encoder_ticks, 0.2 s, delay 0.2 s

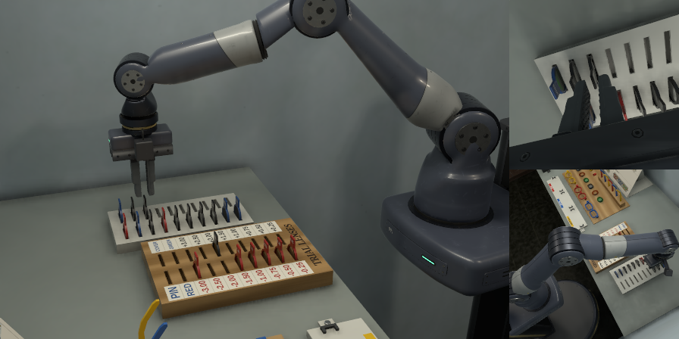R joints 22 56 50 0 74 -106, 620 -221 76, 0 0 -100, -100 9 0, 13. Torso joints 456. Camera 872 857 609, -37 -83 -41, -91 41 0
2293,2685,2613,2049,2891,840,13,456

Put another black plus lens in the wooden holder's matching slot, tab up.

2294,2693,2619,2049,2877,839,13,456
